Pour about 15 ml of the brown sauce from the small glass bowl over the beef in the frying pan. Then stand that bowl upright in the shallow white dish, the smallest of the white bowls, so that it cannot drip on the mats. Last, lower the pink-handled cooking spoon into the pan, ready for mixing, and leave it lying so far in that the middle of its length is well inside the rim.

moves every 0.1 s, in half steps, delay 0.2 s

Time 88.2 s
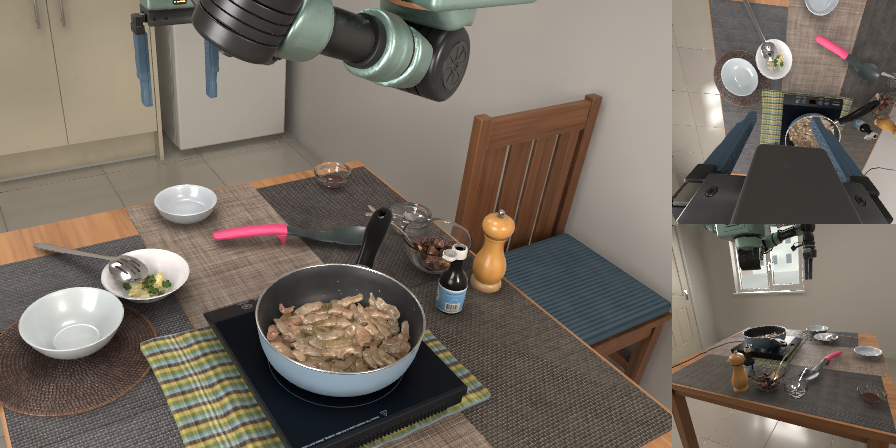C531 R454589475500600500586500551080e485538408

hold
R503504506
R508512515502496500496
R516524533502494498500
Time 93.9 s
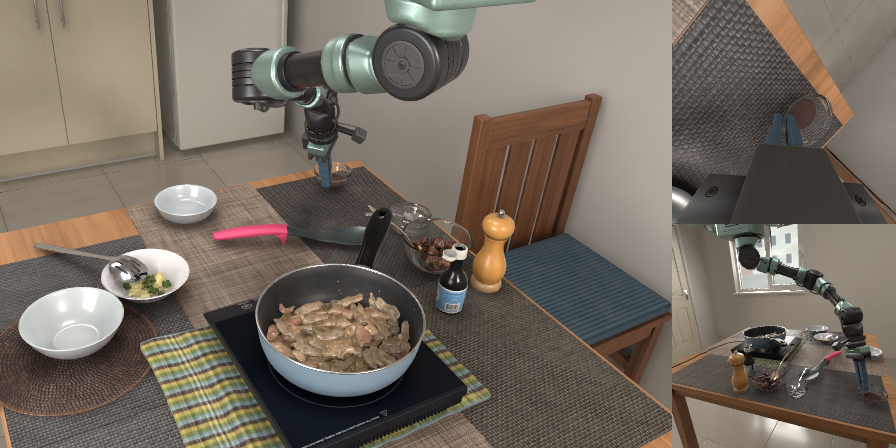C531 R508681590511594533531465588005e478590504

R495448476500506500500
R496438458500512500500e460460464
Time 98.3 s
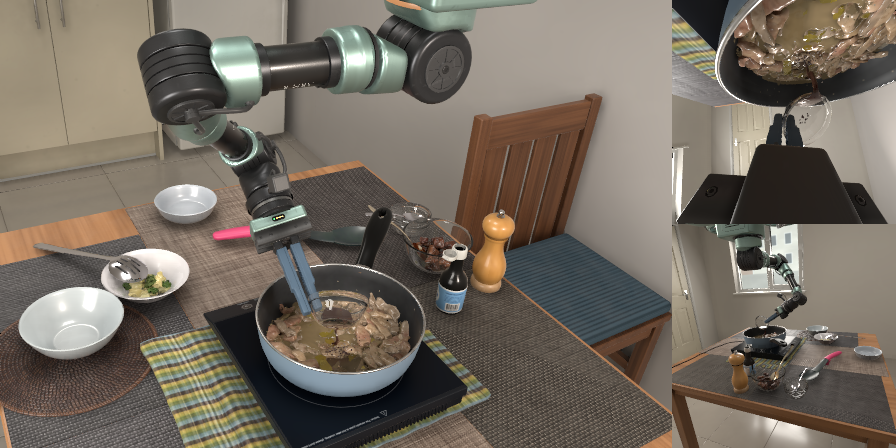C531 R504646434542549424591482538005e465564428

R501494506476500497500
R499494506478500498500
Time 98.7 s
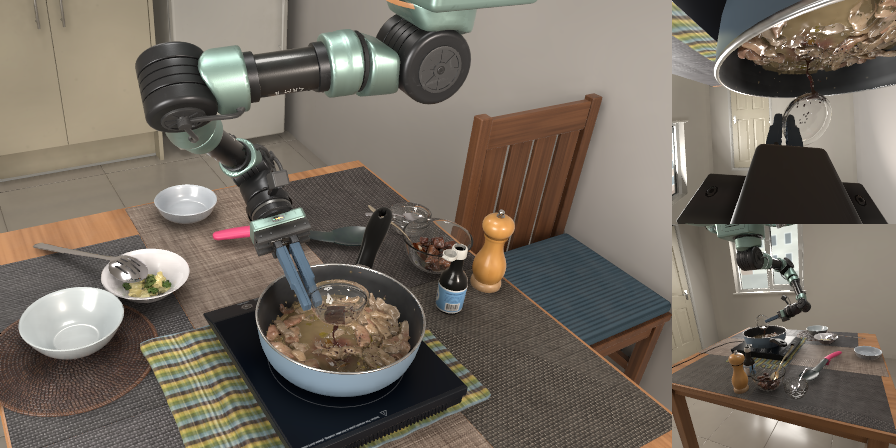C531 R504644436542534416591488541005e461571437

R500498502492500499500
R500500502496500500500
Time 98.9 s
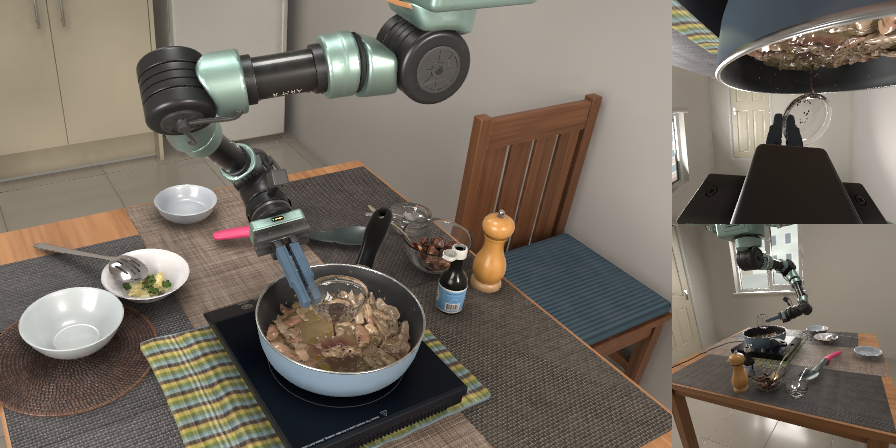C531 R504644436543529414590489541005e461573440

hold
R500500500
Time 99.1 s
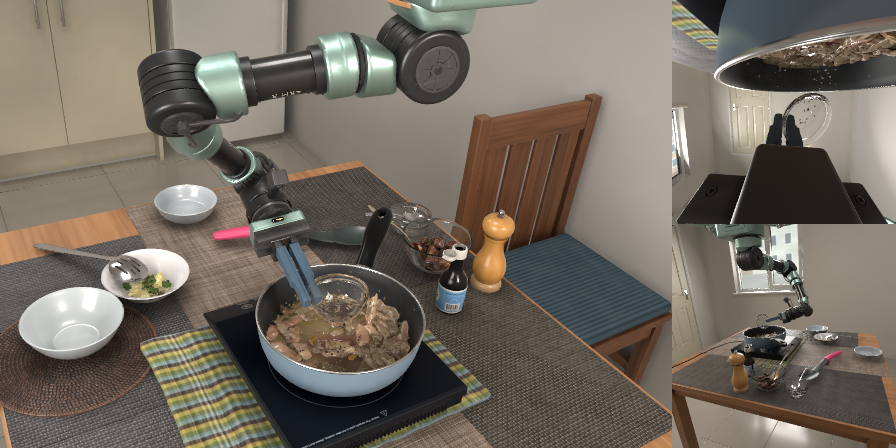C531 R504644437543528414590490541005e461573440

hold
hold
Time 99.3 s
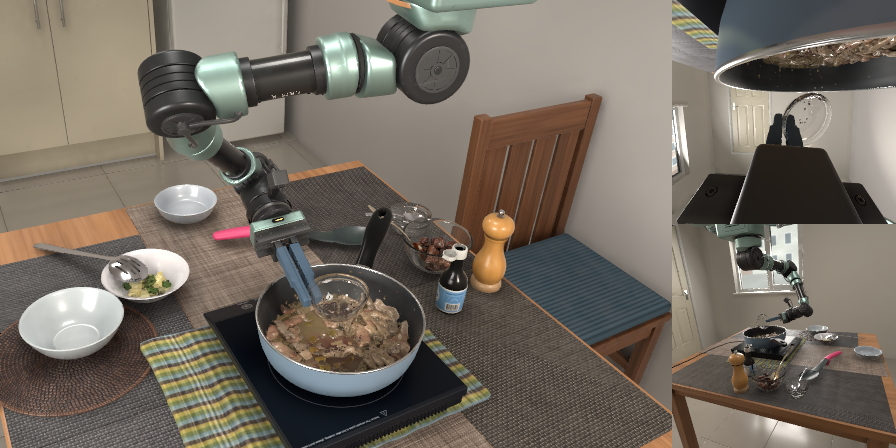C531 R504644437543527414590490542005e461573441

R500500498504500500500
R500502496510500501500
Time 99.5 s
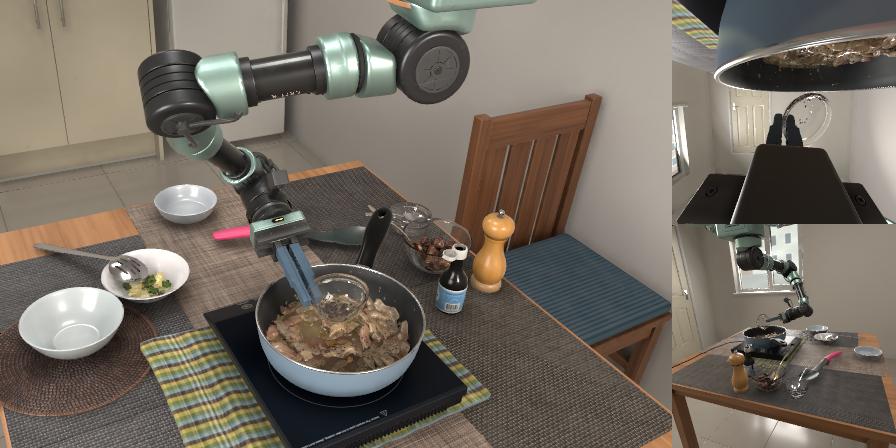C531 R504644437543527414590490542005e461573441

R499506494518500502500
R501508494526500501500
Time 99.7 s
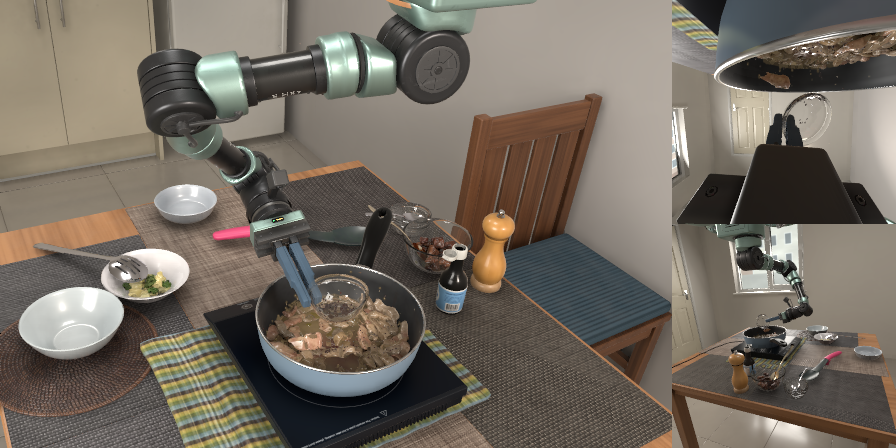C531 R504644436542531415591489541005e461572439

R501508492532500503500
R501510492536500502500
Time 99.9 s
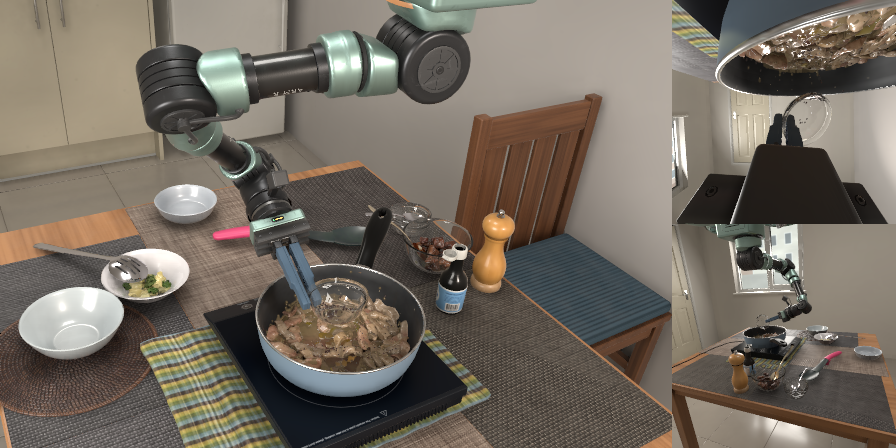C531 R504645435542539418591486540005e462569434

R501510492536500502500
R501510492537500504500
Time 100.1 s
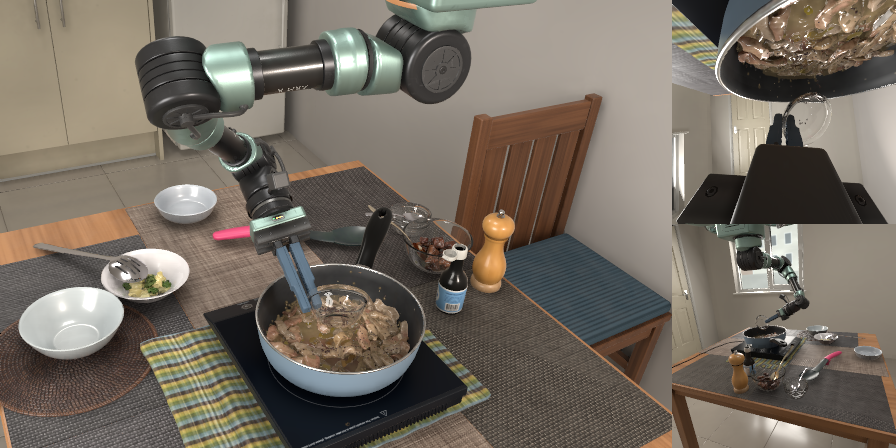C531 R504646435542551424591481538005e465564428

R499506494537500504500
R498502496534500502500
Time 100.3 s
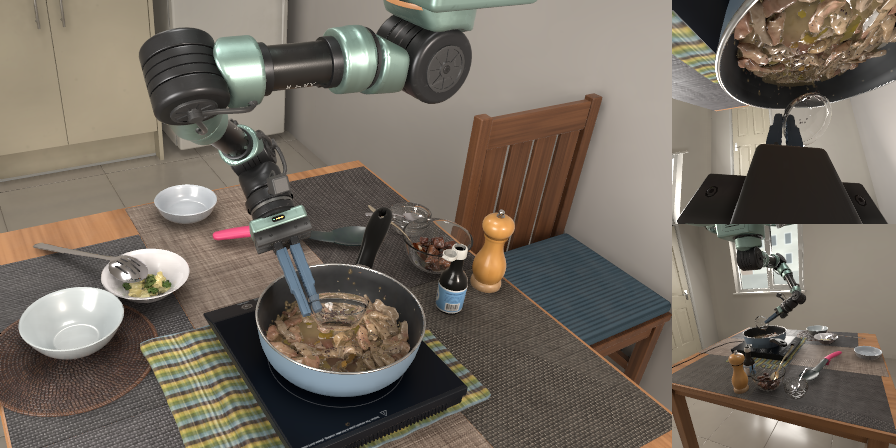C531 R504647434541561432591478535005e469559420

R496498498534500502500
R496496502536500502500e571462434
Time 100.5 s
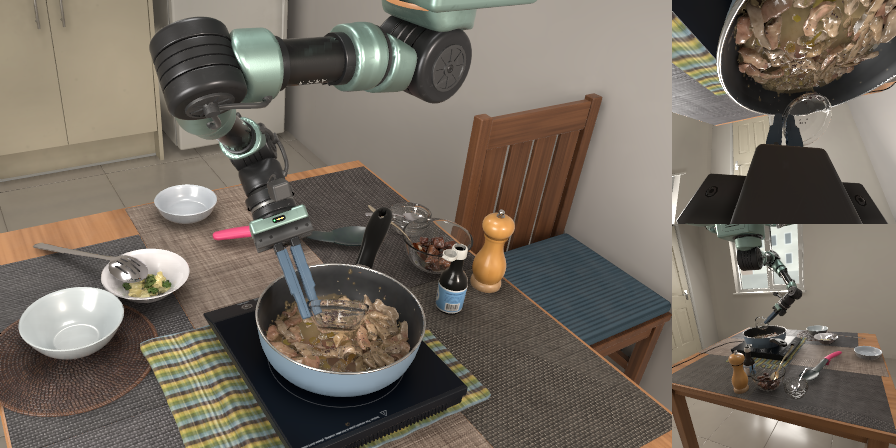C531 R504648433540571441591474531005e475554413

R493494507536500502500e585478427
R489494511536500502500
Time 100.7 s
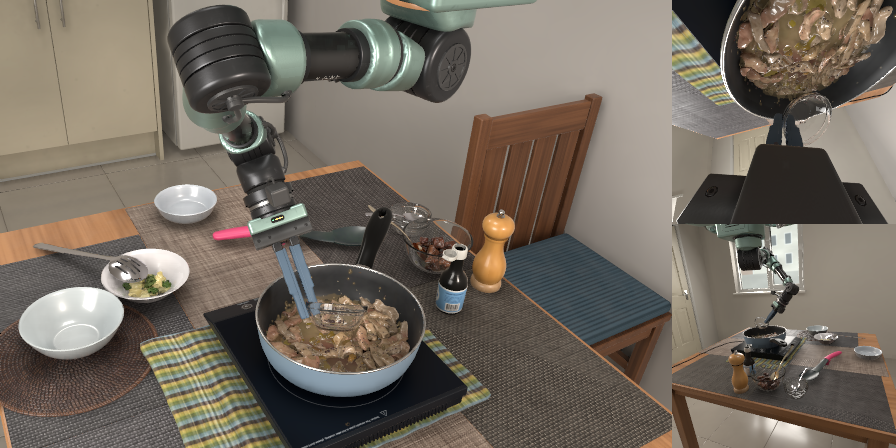C531 R504647433539578452592471528005e483550406

R484494518537498504500
R478494524535496504500
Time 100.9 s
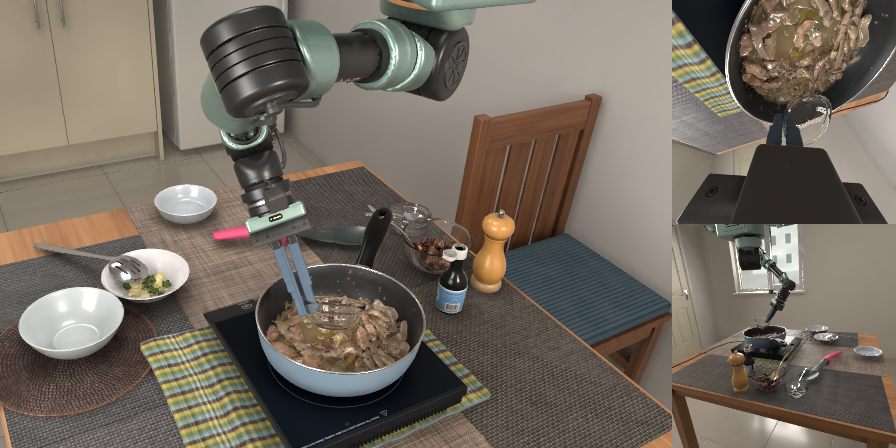C531 R502646435538585463592469523005e492548399

R472494539531492505500
R462496554527486505500
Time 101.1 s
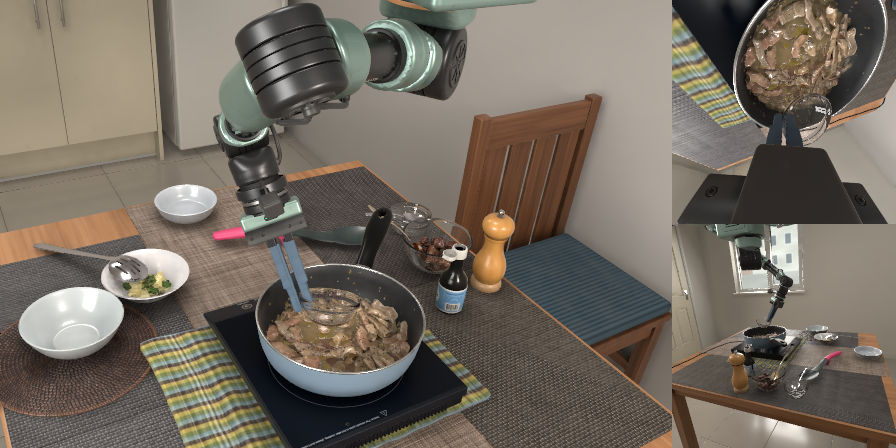C531 R500646437537590476592467520005e500546395

R451498572521480504500
R445500586519474504500
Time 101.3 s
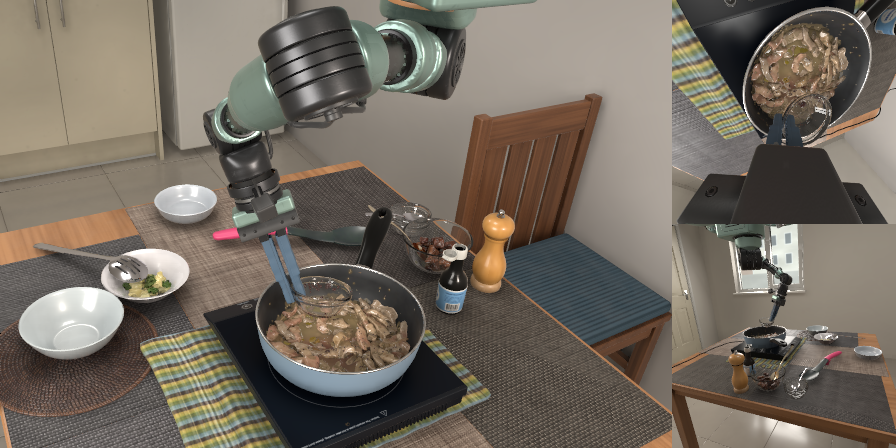C531 R497645441536592484592467521005e501546394

R442500595517470504500e458534517
R442498595515468504500e452528525
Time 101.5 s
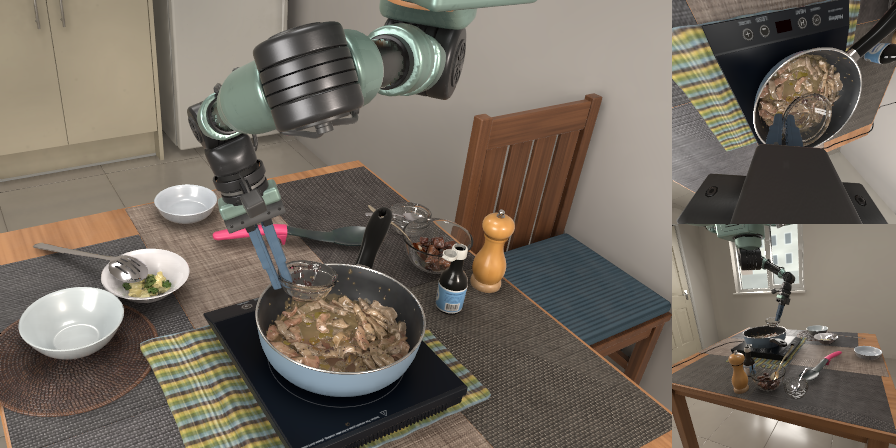C531 R490645452535593497590467528005e498551395

R440500595515468504500e454528525
R440504595513470505500e451530531
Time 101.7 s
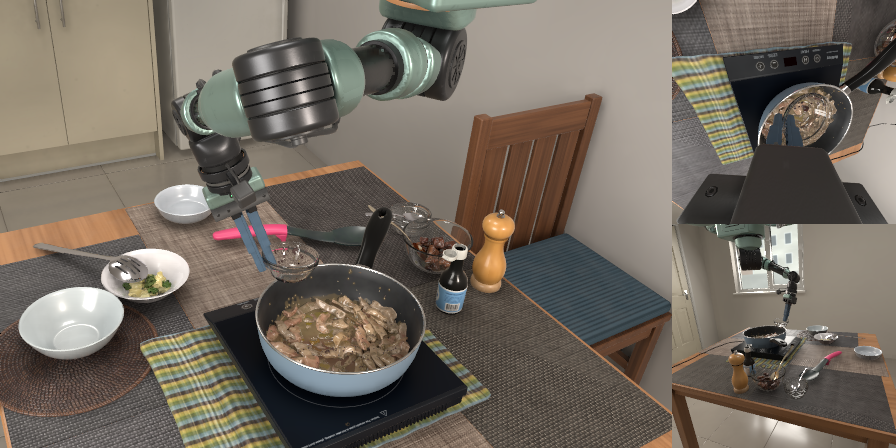C531 R483645463534594506587467537005e492554397

R442506595508470503500e446530540
R444508594504470502500e443530548
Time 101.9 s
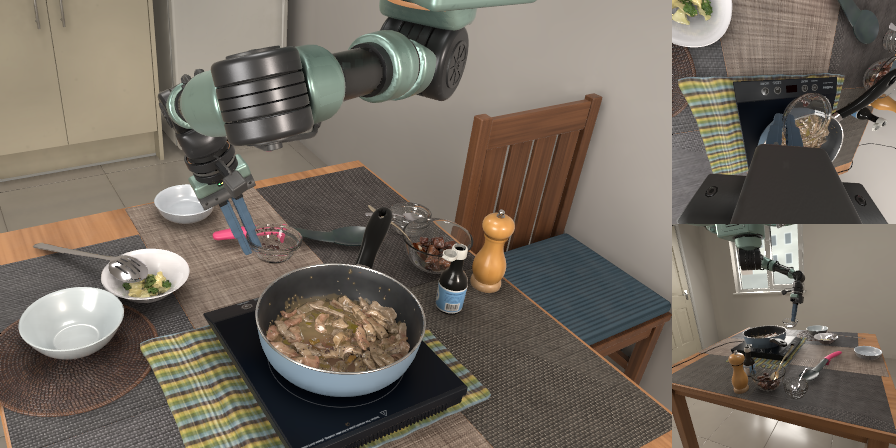C531 R477645473531594514582466545005e487557401

R444512594502470502500e443524554
R444514594500470502500
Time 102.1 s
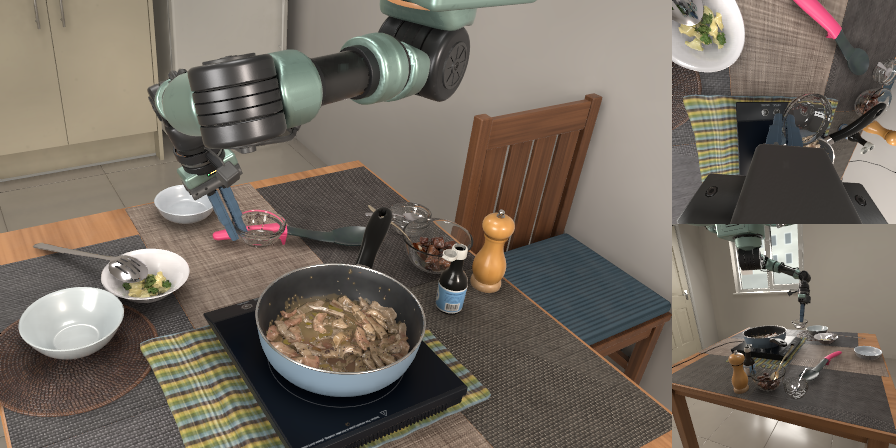C531 R472646481529594518578465552005e483559404

R445514592500470500500
R445516590500468500500e455518567
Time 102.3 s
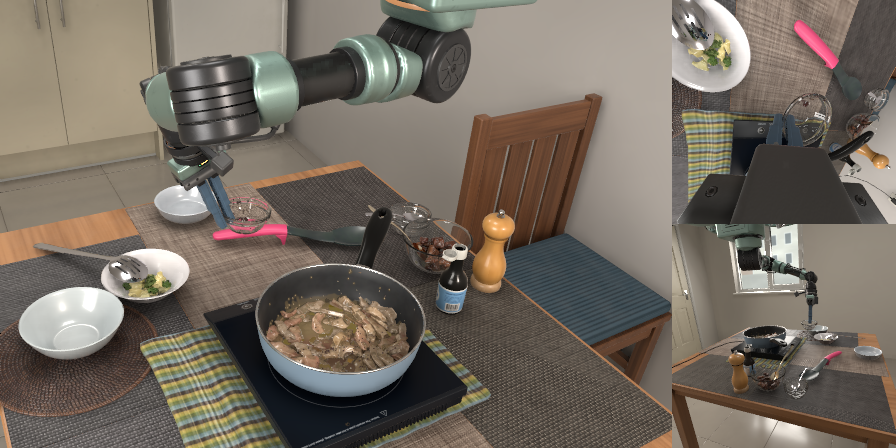C531 R464648494526594522570466562005e474563414

R447522590502470502500e459516571
R447528590500470502500
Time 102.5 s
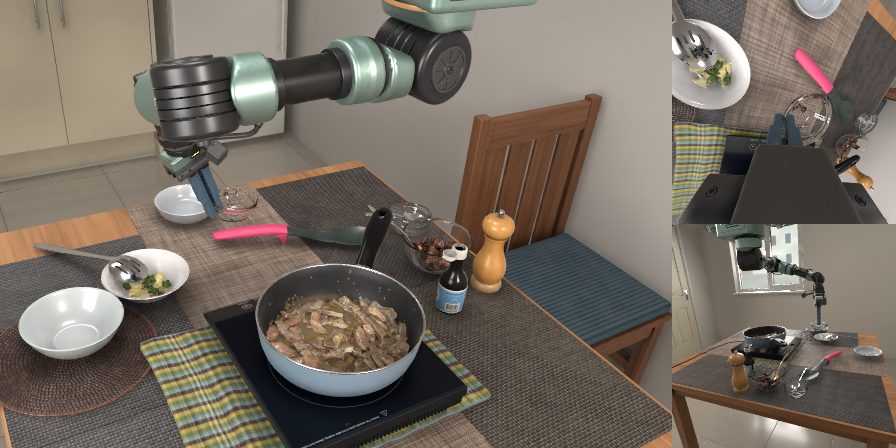C531 R459649502525594524564466568005e471565418

R449534590500470502500
R449538590500472502500
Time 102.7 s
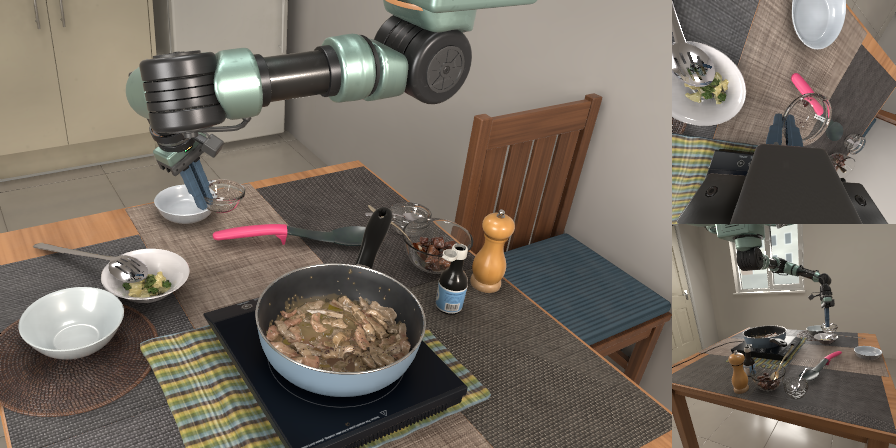C531 R452653514521594527554466577005e464568430

R451540588500472502500
R453540585502470502500e487528582
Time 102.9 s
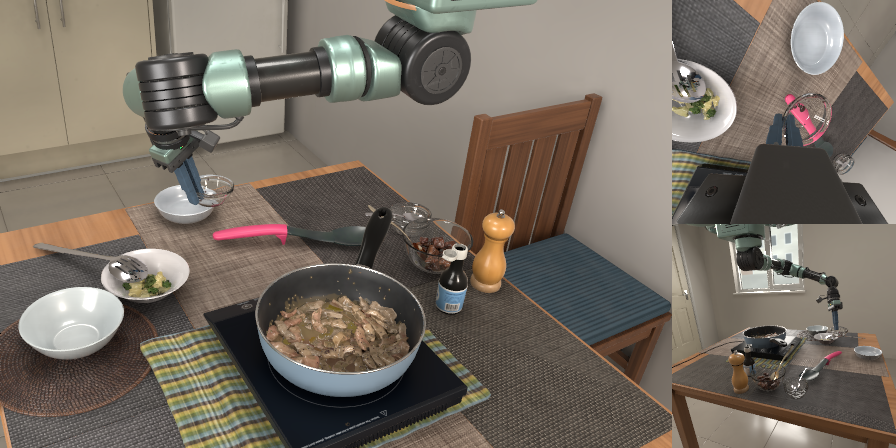C531 R447657524517594529545466583005e461572439

R454538579502472502500e492524579
R459534569500478502500e498526575
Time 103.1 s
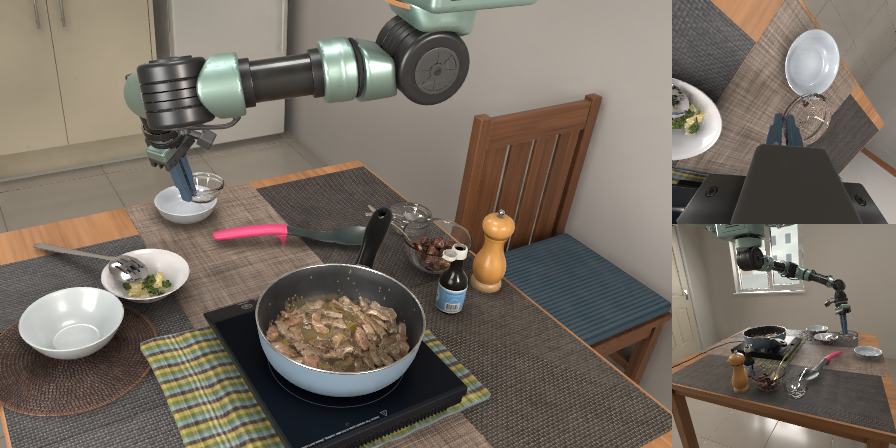C531 R442662534514594531536466587005e459575448

R471524549500484502500e501520552
R481514530500490502500e502510534
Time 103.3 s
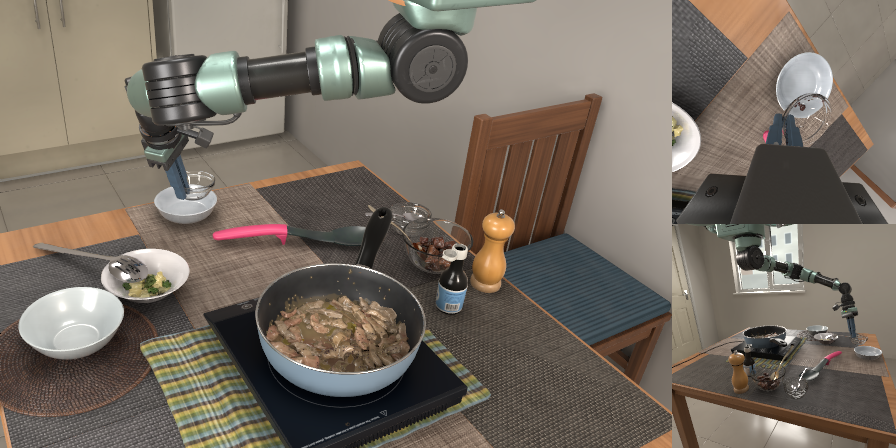C531 R437666542511594532528466590005e459578457

R489506513502494502500
hold
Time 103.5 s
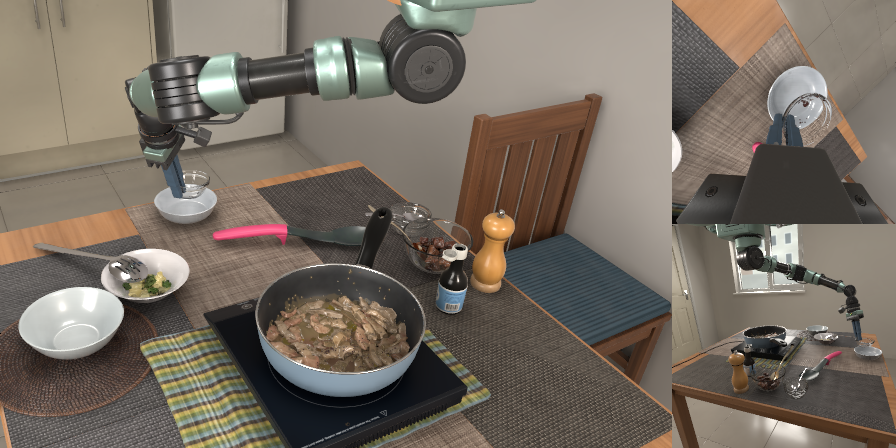C531 R435667545509594532525466591005e459579460

R500500498500500500500
hold
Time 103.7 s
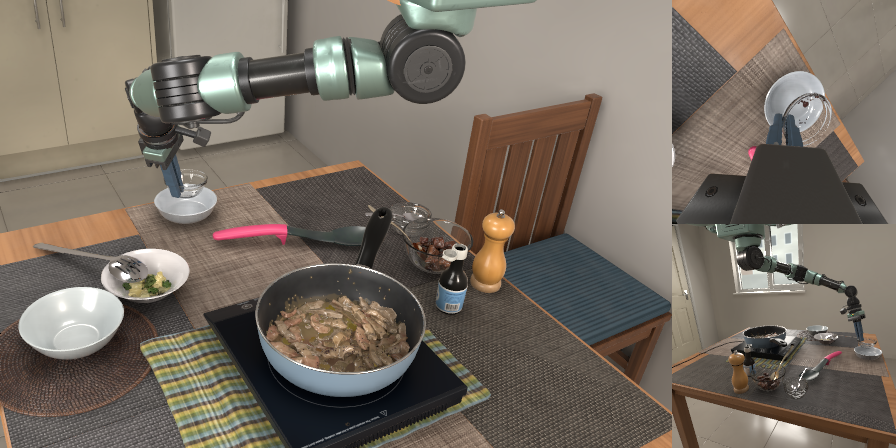C531 R434668546508594533523466591005e459580461

hold
hold
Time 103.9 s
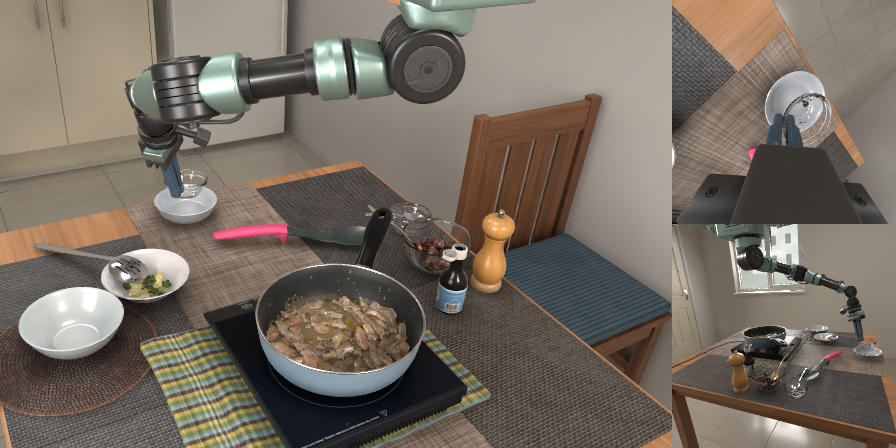C531 R434668546508594533523466591005e459580461

hold
hold
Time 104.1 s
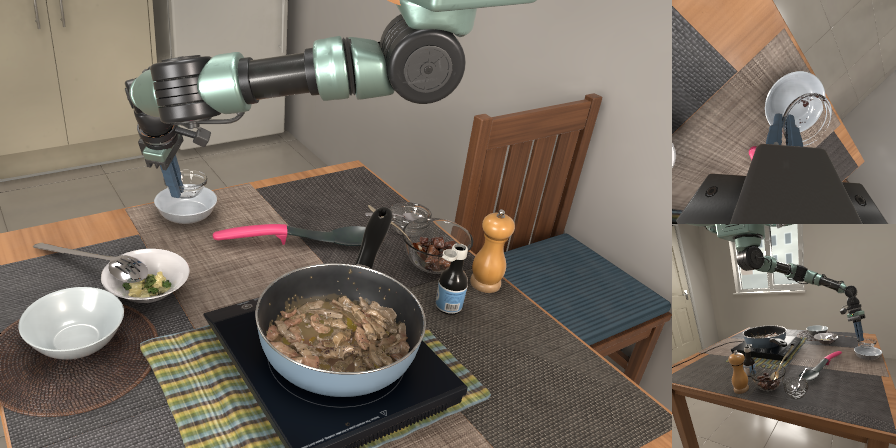C531 R434668546508594533523466591005e459580461

hold
R498506504
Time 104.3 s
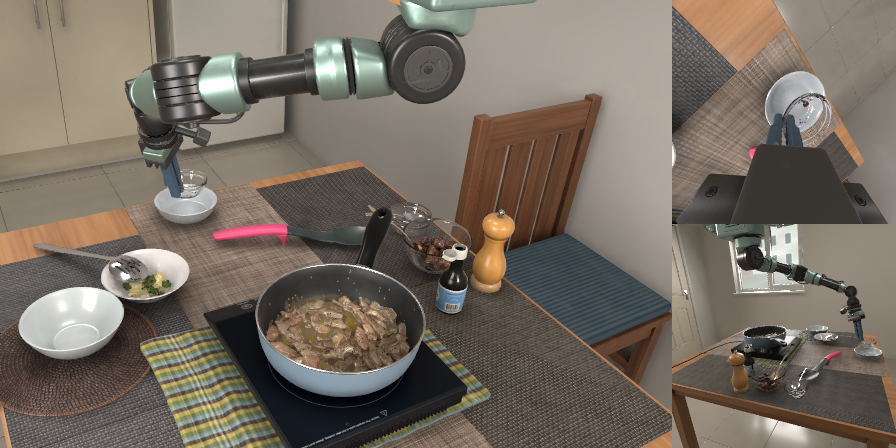C531 R434668546508594533523466591005e459580461

R499512508
R499524510
